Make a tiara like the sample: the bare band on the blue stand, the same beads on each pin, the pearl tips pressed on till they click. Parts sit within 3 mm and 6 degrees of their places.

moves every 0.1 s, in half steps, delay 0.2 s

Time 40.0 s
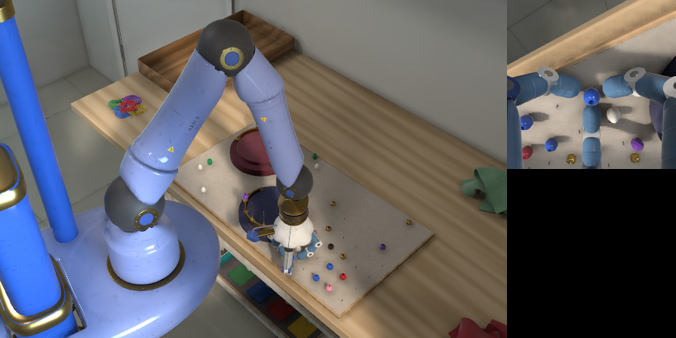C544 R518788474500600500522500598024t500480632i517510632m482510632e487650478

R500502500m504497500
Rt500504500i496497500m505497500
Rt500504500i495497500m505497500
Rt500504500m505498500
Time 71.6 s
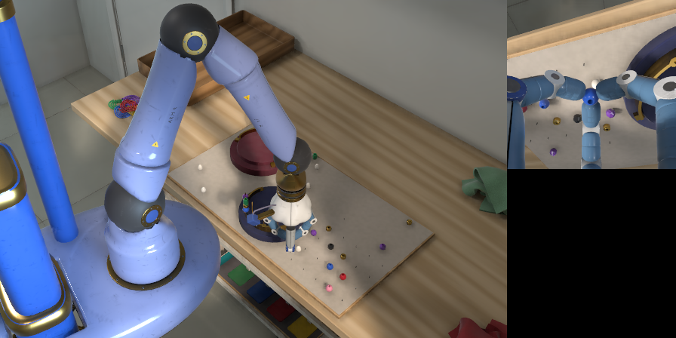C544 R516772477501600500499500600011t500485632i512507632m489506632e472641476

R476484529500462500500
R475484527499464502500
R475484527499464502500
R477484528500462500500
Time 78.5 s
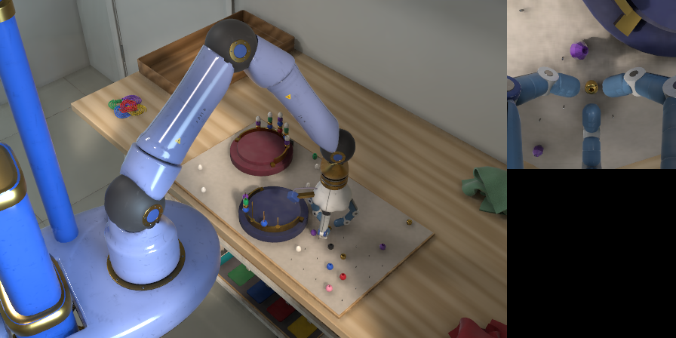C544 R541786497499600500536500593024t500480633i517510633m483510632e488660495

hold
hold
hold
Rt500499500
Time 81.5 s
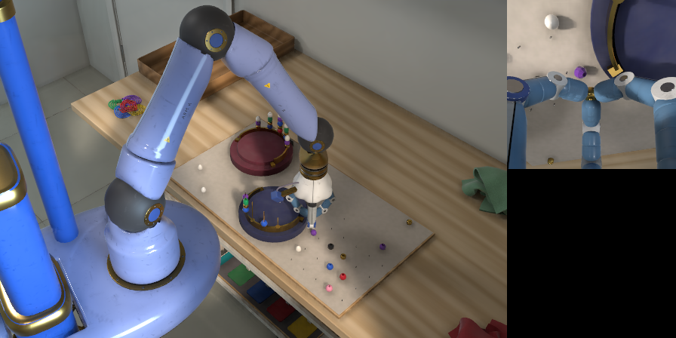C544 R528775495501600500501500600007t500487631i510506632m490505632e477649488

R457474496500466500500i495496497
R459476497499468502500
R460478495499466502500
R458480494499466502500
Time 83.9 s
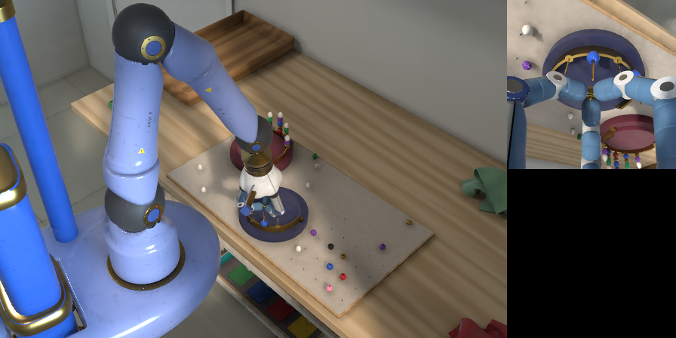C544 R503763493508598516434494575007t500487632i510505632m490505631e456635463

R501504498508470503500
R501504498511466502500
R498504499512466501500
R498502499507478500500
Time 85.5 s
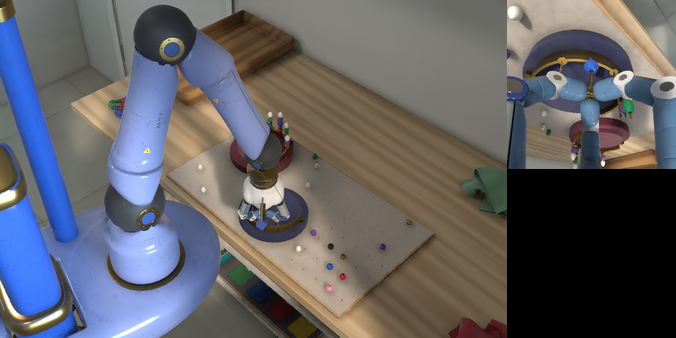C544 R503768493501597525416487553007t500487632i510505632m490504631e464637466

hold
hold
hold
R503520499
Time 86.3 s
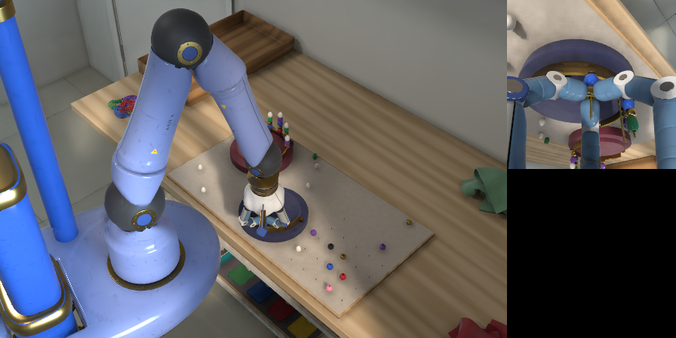C544 R503774493500597525416487553007t500487632i510505632m490504631e470639466

R502500501t500503498i497497497m501499500
hold
Rt500504497i496496496
Ri495495496m503497498
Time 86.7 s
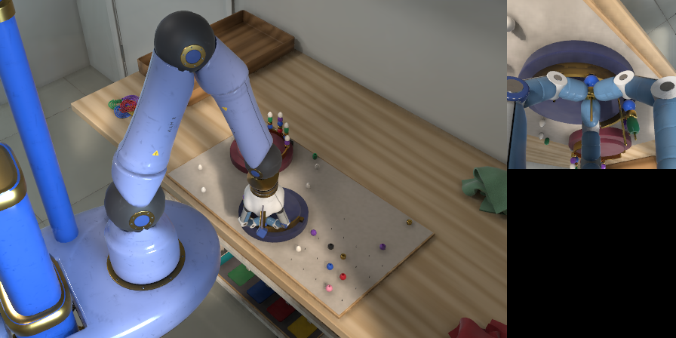C544 R503774493501597525416487553008t500487632i511505632m490505631e472639465

Rt500505497
hold
Ri494495495
hold
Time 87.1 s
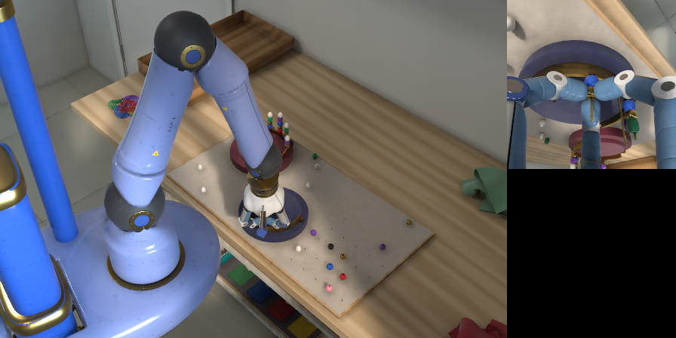C544 R503774493501597525416487553008t500487632i511505632m490505632e472639465

hold
hold
hold
Rt500503498i496497497m502498499
Rt500501499i499499499m501499499
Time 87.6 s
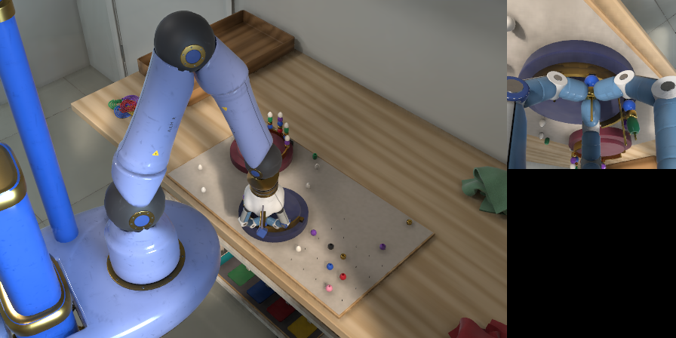C544 R503774493501597525416487553007t500487632i511505632m490505631e472639465

Rt500499500i501500500m499500500
Rt500498500i501501500m499501500
Rt500498500i502501500m498501500
Rt500497500i502501500m497502500
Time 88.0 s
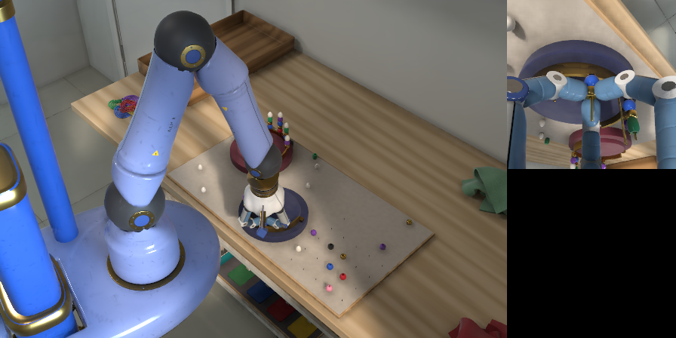C544 R503774493501597525416487553009t500487632i512506632m490505632e472639465

Rt500494500i505503500m494504500
Ri505503500m494504500
Ri504503500m495503501
Rt500499501
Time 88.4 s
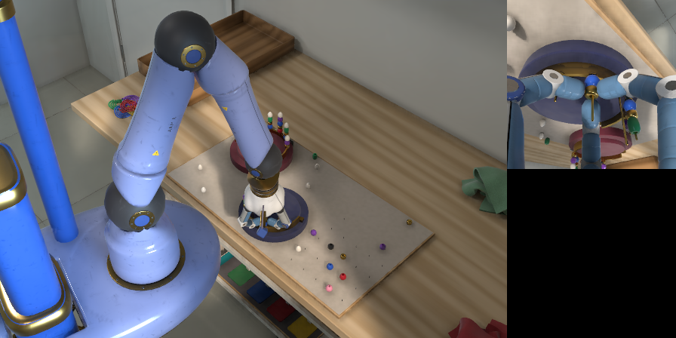C544 R503774493501597525416487553015t500483632i514507632m487507631e472639465

R500496500
R498484499
R498468499
R497452501
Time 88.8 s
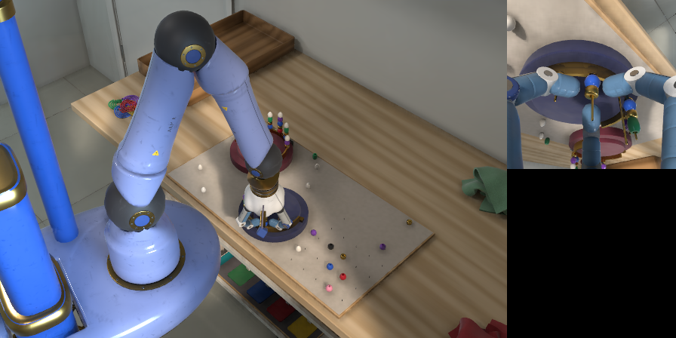C544 R503774493501597525416487553024t500480633i518510632m483510632e471639465

R498444499
R498450499
R500462500497500501500
R501478503489500502500
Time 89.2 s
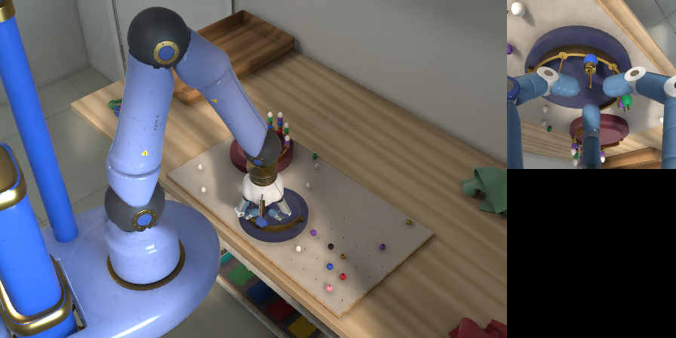C544 R503764493501597525416487553025t500480633i518510632m483510632e460635462

R501490503482500502500
R501494503479500503500
R501494503477500502500
R501494503478500500500
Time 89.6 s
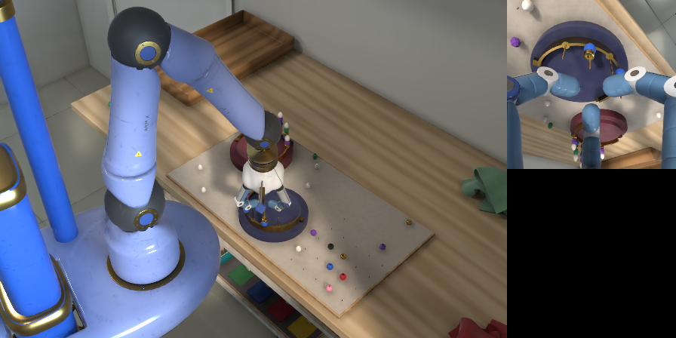C544 R503759493500598518416491554025t500480633i518510632m482510632e455634460

R501494503480500501500
R500498500487500501500
R500500500
hold
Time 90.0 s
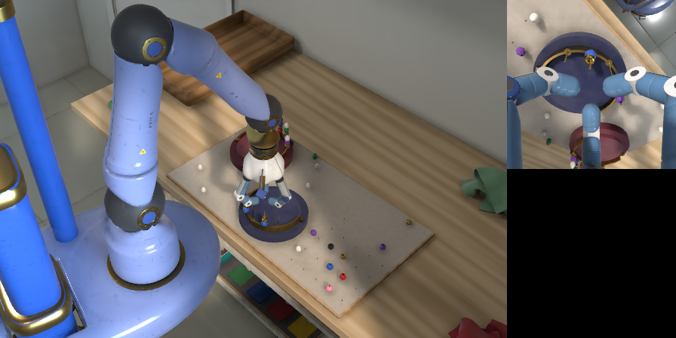C544 R503757493500600502416499554025t500480633i518510632m482510632e456634463

hold
R514496490500504500500
R533496476500512500500
R554512459500520500500
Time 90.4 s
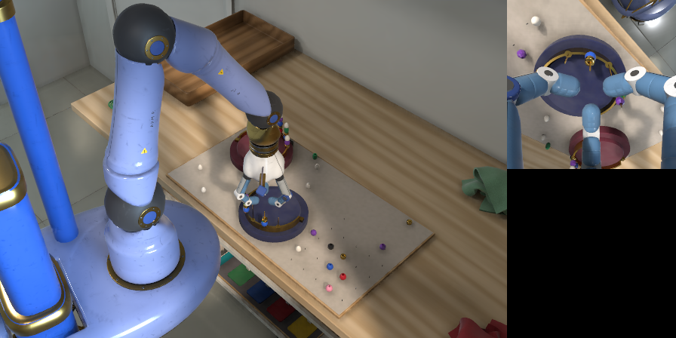C544 R503757493500600499416500555025t500480633i518510632m482510632e456635463

R569532447500526500500
R579542442500528500500
R579544439498528499500
R579542439499528497500
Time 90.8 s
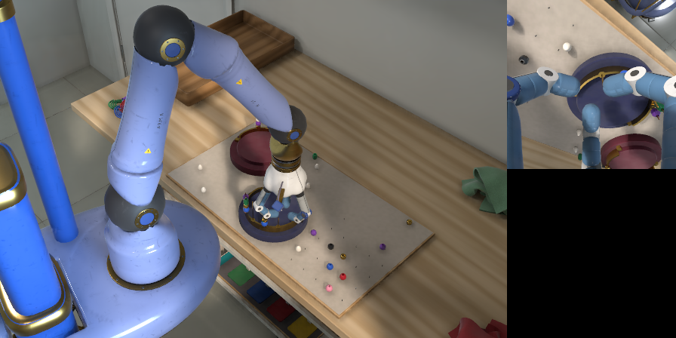C544 R516761483499600500426499568025t500480633i518510632m482510632e464636465

R579542439499530497500
R578542441499530497500
R575540444499528497500
R561532454499522497500
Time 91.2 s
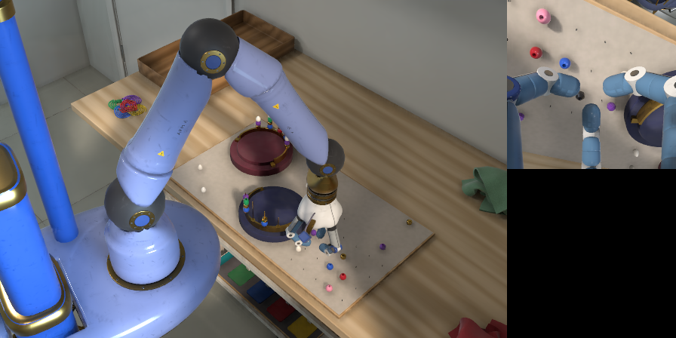C544 R533771470499600500443500582025t500480633i518510632m482510632e481643467

R543524468499516497500
R521512483
hold
hold
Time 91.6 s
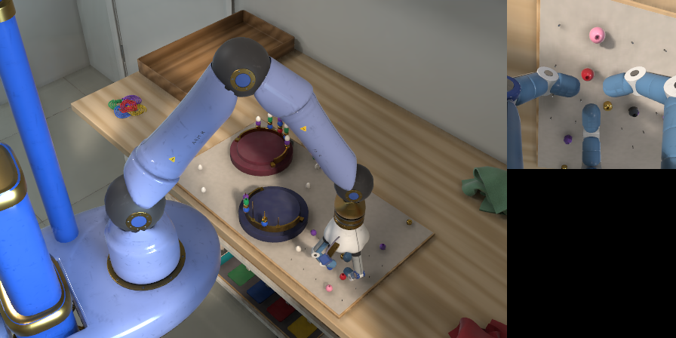C544 R545778461499600500456500590025t500480633i518510632m482510632e494651466

R499498502500500500500
hold
hold
R502516501
R502532501
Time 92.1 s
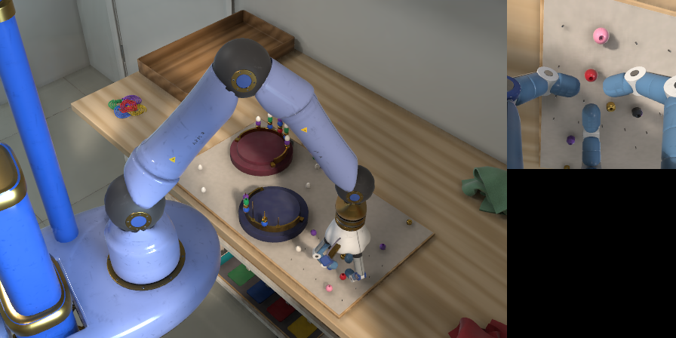C544 R545778461500600500456500590025t500480633i518510632m482510632e494651465

R502536501
R501532503
R499528502
R500526500
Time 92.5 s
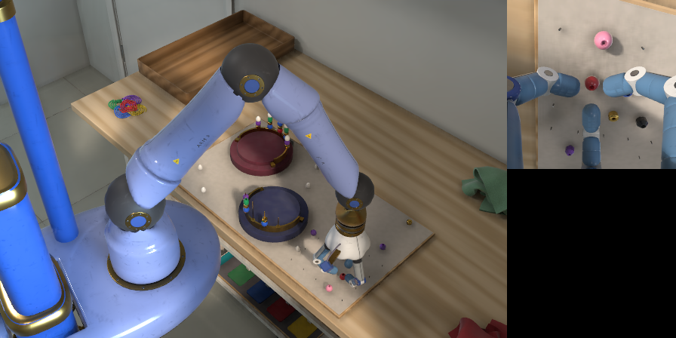C544 R546783461499600500456500590025t500480633i518510632m482510632e498654466

hold
R500504500
hold
hold
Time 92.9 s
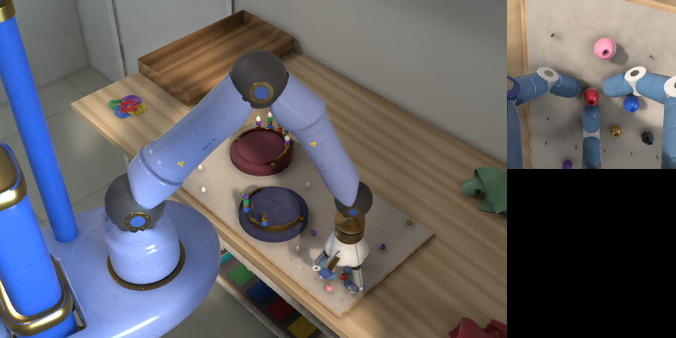C544 R546788461500600500456500590024t500480632i518510632m483510632e501657466

Ri500501501
Rt500499501
Rm499501501
hold
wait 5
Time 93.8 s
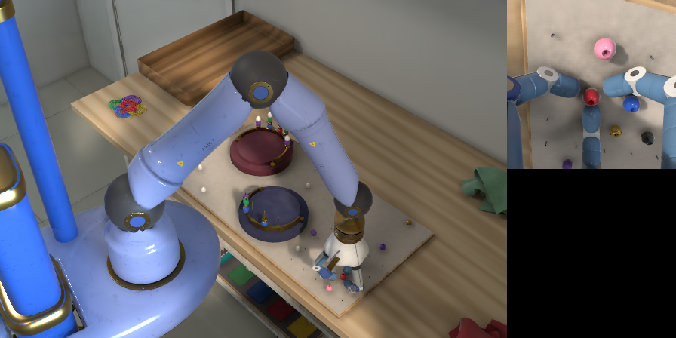C544 R546788461500600500456500590024t500480632i518510632m482510632e501657466

Ri500501502m499501502
Rt500504501i496499501m503498501
R500502500i496498500m504498500
Rt500505500i495498500
Rt500505500i495497500m505497500
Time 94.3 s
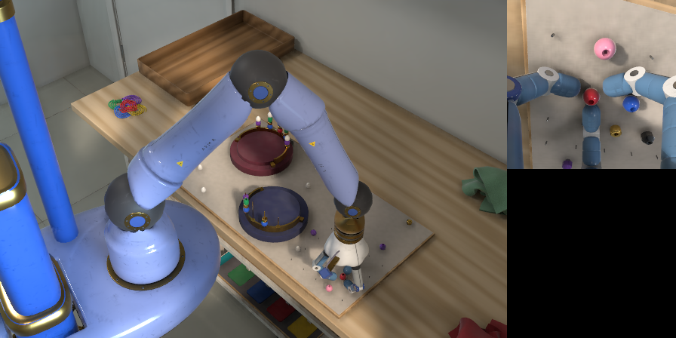C544 R546788461500600500456500590023t500481633i517510633m483510633e501657466

Rt500504500i496497500m504497500
Rt500504500i496497500m504498500
Rt500500499i499499499m501500499
Rt500502498i496498497m504498497
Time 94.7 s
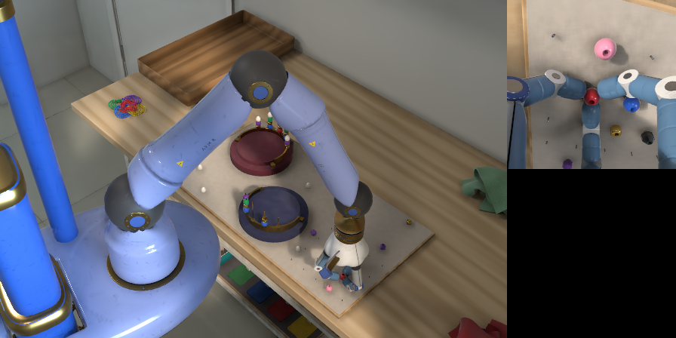C544 R546788461500600500456500590013t500486633i513507633m487507633e501657466

Rt500504496i494497495m506497495
Rt500505497i493497495m507496495
R500498500
R500488500t500504498i494497497m506497497
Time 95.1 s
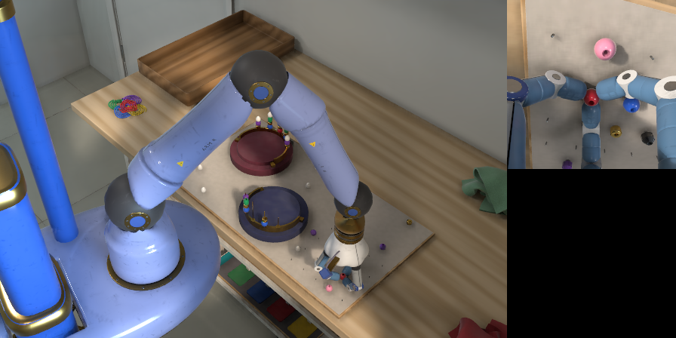C544 R546788461500600500456500590011t500486632i512507632m488507632e501657466

R492476504500502500500
R473464518500504500500
R455458532500506500500
R438460543500508500500
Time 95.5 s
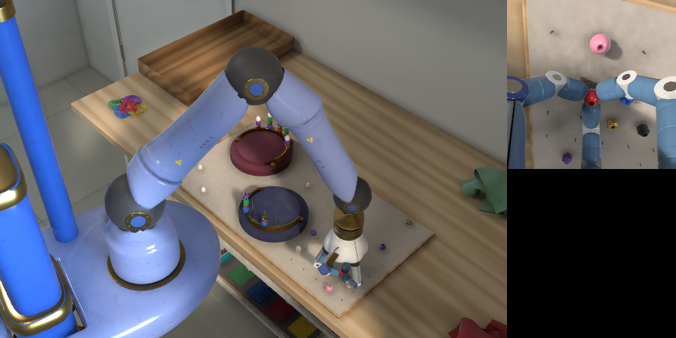C544 R544784462500600500457500590011t500487632i512507632m488507632e499655466

R428464551502508501500
R426466554501508503500
R426468554499508502500
R426468554499508502500
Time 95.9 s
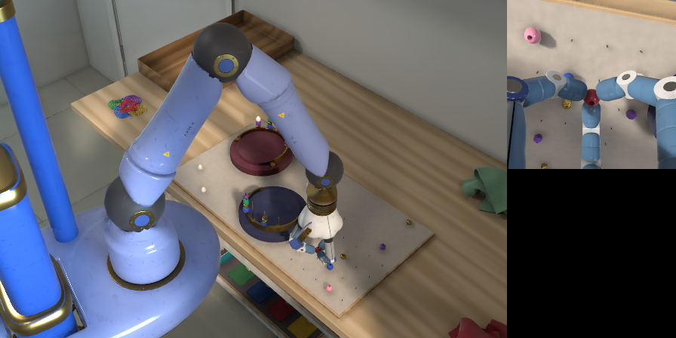C544 R530776472500600500462500593011t500487632i512507632m488507632e486646469

R427466552501510503500
R427466552502510501500
R426466554502508501500
R427466552501508503500
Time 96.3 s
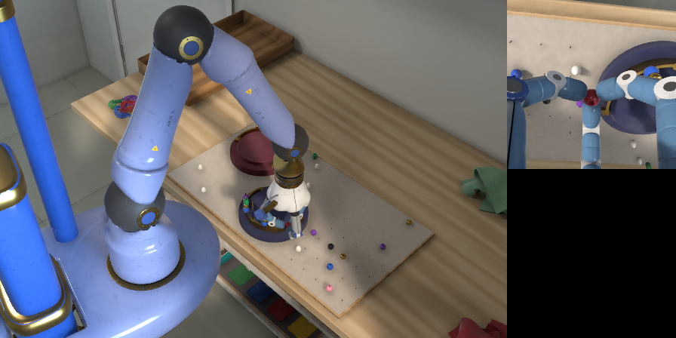C544 R514768484500600499469501595011t500487632i512507632m488507632e470639471

R436470546501508503500
R452478536501506503500
R468486522
R486494510
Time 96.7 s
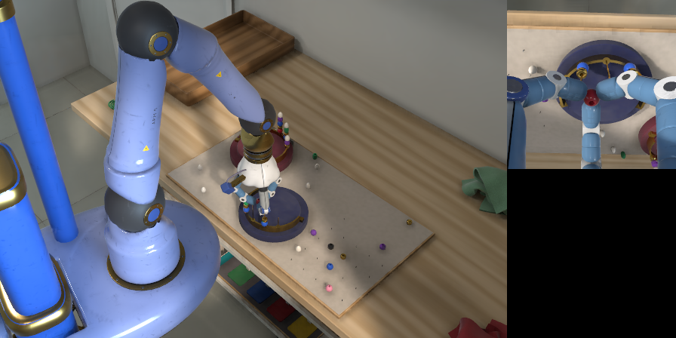C544 R499761494501600500475500597011t500487632i512507632m488507632e457635467

hold
hold
hold
hold
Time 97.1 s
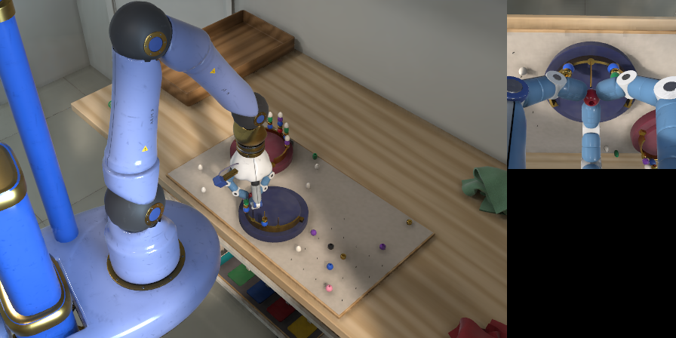C544 R496760496500600500475500597011t500487632i512507632m488507632e455634465

hold
R502498501
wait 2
R502510501
R503520499
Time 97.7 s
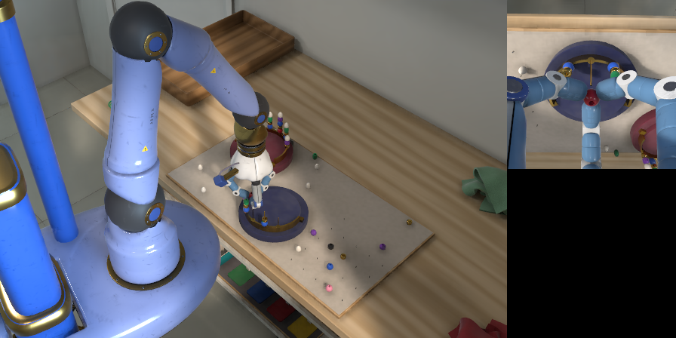C544 R496760496500600500475500597011t500487632i512507632m488507632e455635465

R503520499
R500518500
R500526500
R500536500
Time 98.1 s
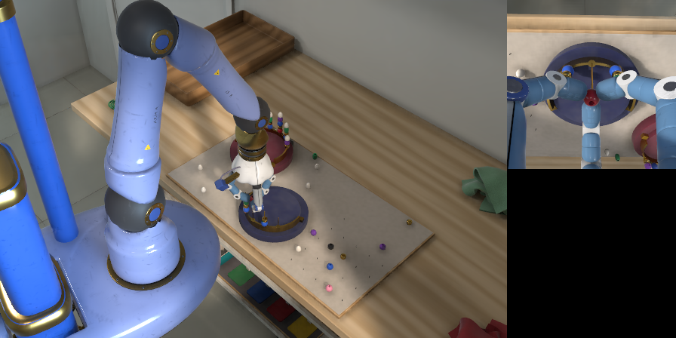C544 R497763496499600500475500597011t500487632i512507632m488507632e457635468

R498542499
R498544499
R498540499
R500534500
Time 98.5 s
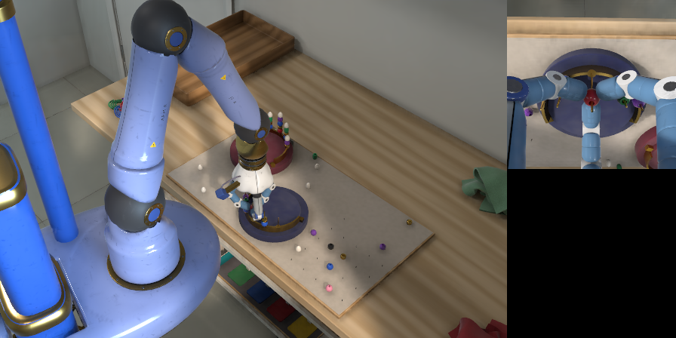C544 R496771496499600500475500597011t500487632i512507632m488507632e462638474

R499520502
hold
R498500499
hold
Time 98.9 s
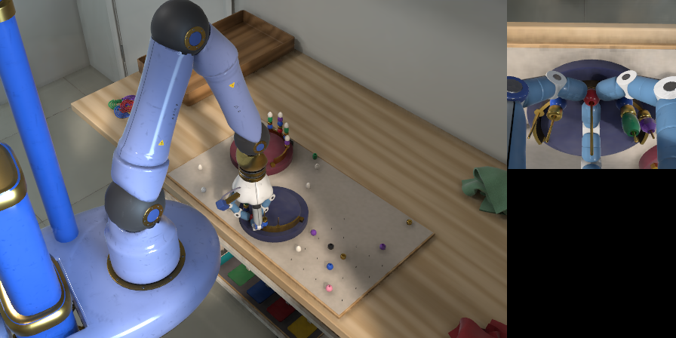C544 R496778496499600500475500597011t500487632i512507632m488507632e468641479

Rt500503498i494496496m507497495
hold
hold
hold
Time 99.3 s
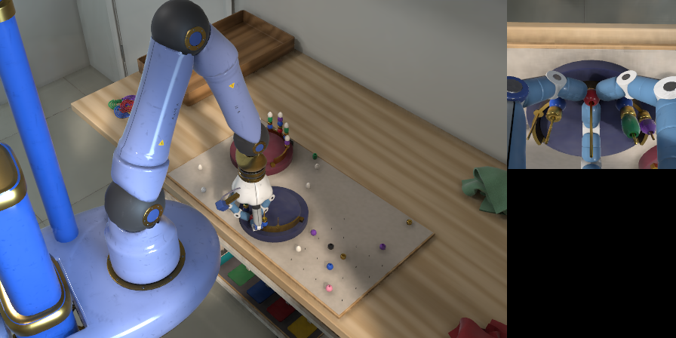C544 R496778496500600500475500597011t500487632i512507632m488507632e468641479

hold
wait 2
Rm506497496
hold
hold
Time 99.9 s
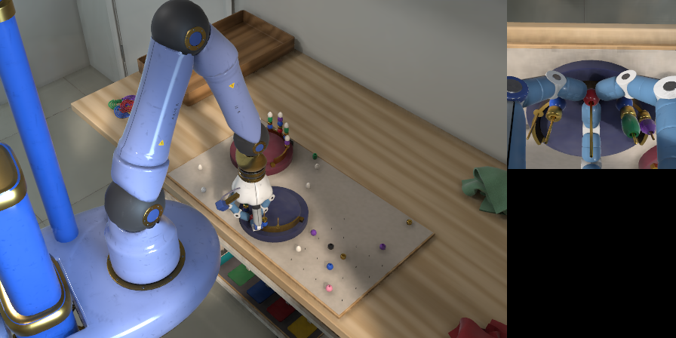C544 R496778496499600500475500597011t500486632i512506632m488507631e468641479

Ri495497497m505497497
Rt500501500i498499499m502499499
Rt500499500i501500500m500501500
Ri501501500m499501500
Rt500498500i502501500m499501500
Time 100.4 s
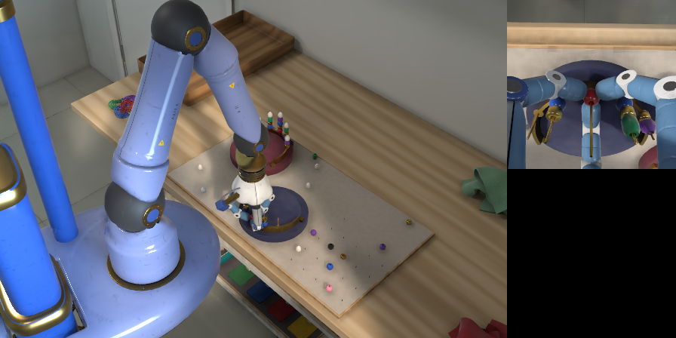C544 R496778496499600500475500597012t500486632i512506632m488507632e468641479

Rt500497500i502501500m498501500
Rt500495500i504502500m496502500
hold
hold
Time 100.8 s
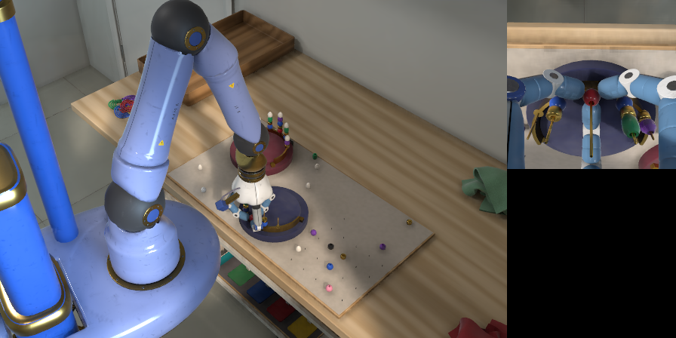C544 R496778496499600500475500597016t500483632i514508632m486508632e468641479

Ri501501500
R500498500i501501500m499501500
R500490500t500499501
R500476500
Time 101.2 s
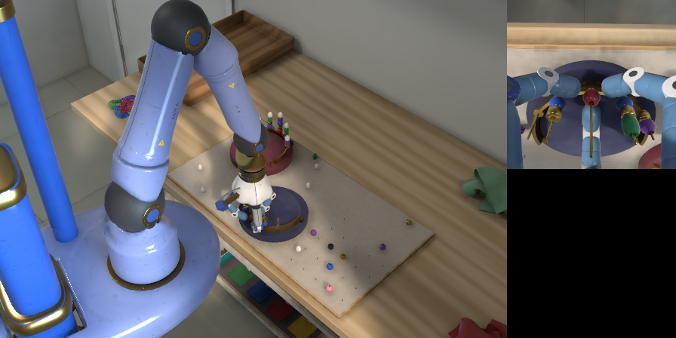C544 R496778496499600500475500597023t500480632i517509632m483509632e468641479

R500462500
R501450498500502500500
R506440499m500500501
R513436502500498500500
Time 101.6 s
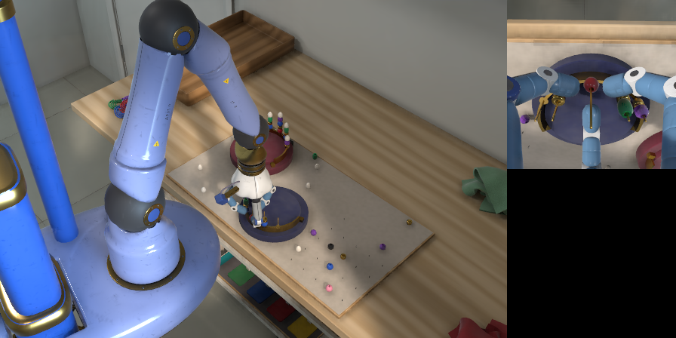C544 R496772496500600500475500597025t500479633i518510632m483510632e464639475

R541458503500494500500
R577492503499492502500
R598512505499490502500
R599516506498488499500e562528544
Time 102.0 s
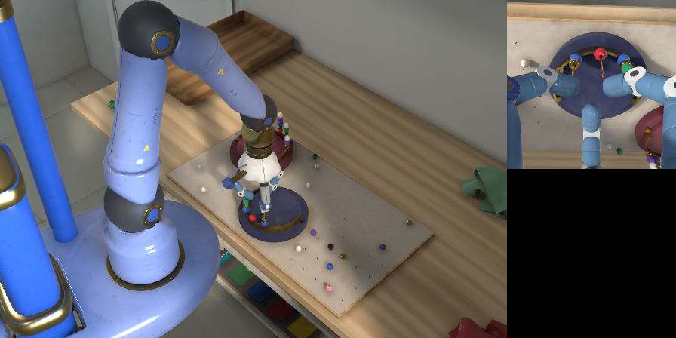C544 R503761497500600500473500596025t500479633i518510632m482510633e458635468

R598516505499488497500e562532541
R599518506501488498500
R600518504501488498500
R600518504499490497500
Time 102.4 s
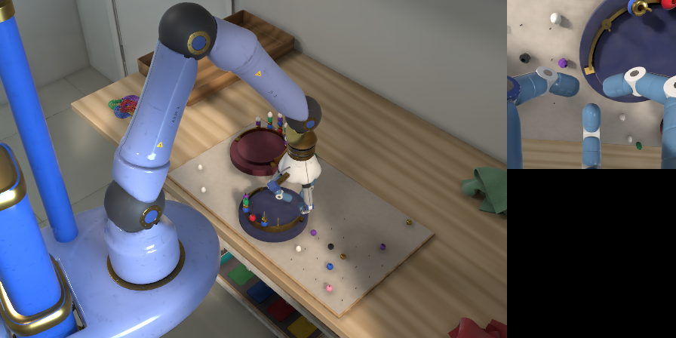C544 R525765498499600499464500593025t500479633i518510632m482510633e472641477

R599518506499490497500
R600518504501488498500
R599518503501488498500
R598518505502488497500
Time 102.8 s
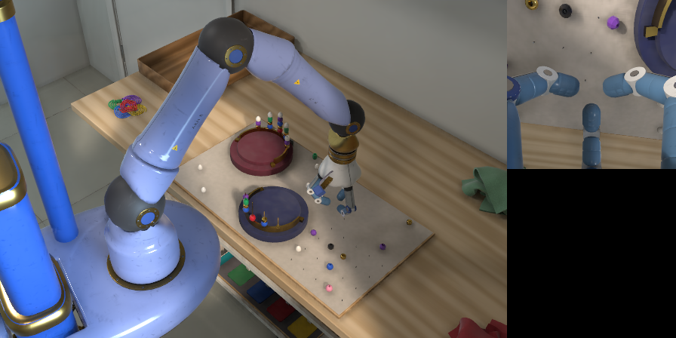C544 R547769499499600499457500590025t500479633i518510632m482510633e487651482

R599518506502488497500
R600518504501488498500
R598518505499490497500
R595518505501490496500
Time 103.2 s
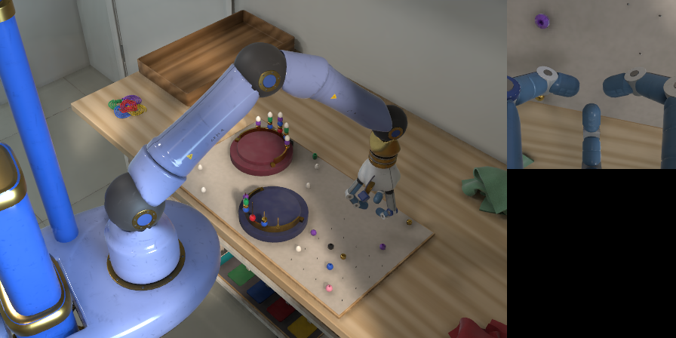C544 R569773500498600500449500586025t500479633i518510632m482510633e501664482

R576518505502490497500
R551520503501494498500
R527512503
R509504501
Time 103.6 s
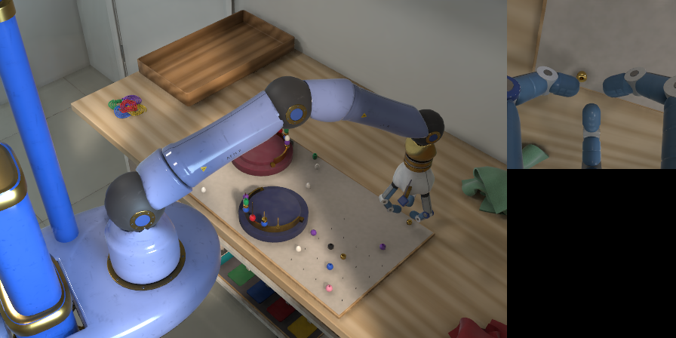C544 R586776501499600499443500582025t500479633i518510632m482510633e514681482

hold
hold
R502516501
R501532503
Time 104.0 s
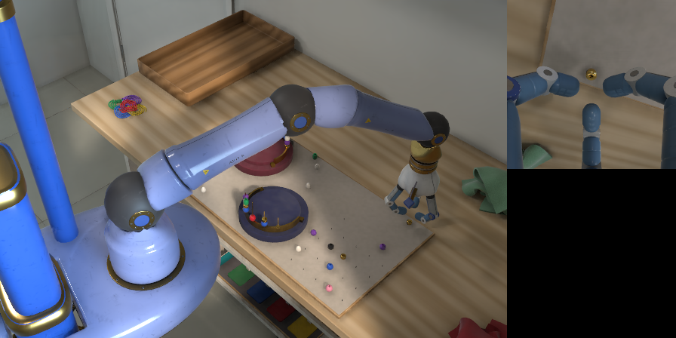C544 R589778502499600500442500582025t500479633i518510632m482510633e516686482

R501536503
R500532500e503518509
R500528500
R500524500
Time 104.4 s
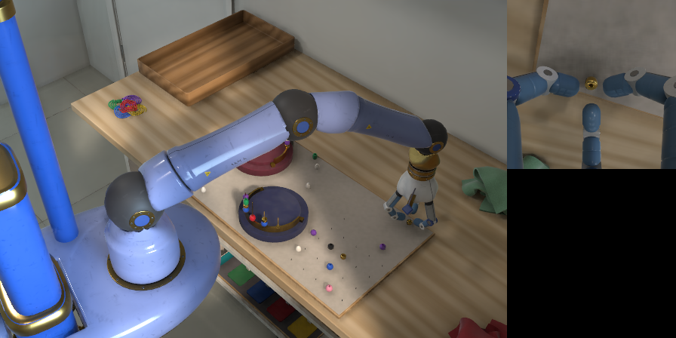C544 R589784502499600500442500582025t500479633i518510632m482510633e517689482

R500516500
hold
hold
Rm499500500
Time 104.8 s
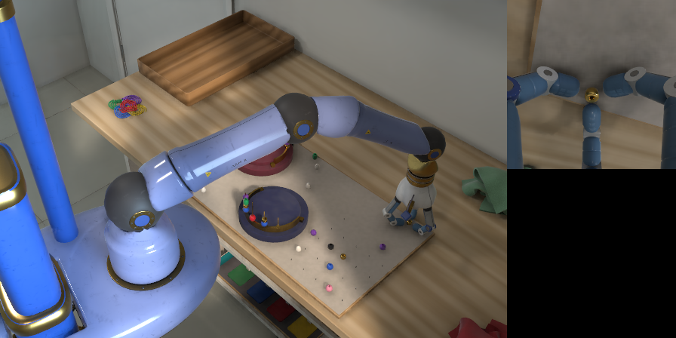C544 R589788502500600500442500582025t500479632i518510632m483510632e518692483

hold
Rt500503500i498499500m502499500
Rt500505500i496498500m504498500
R497502501
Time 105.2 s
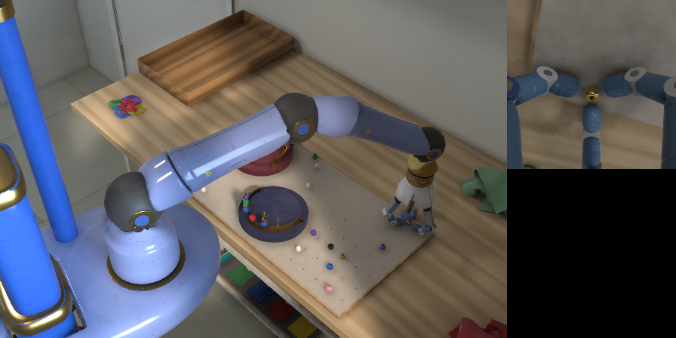C544 R589788502500600500442500582025t500479632i518510632m483510632e518692483

Rt500504500i496498500m504498500
Rt500503500i496498500m504498500
R500502500t500503501m504498501
Rt500504500i496498500m504498500
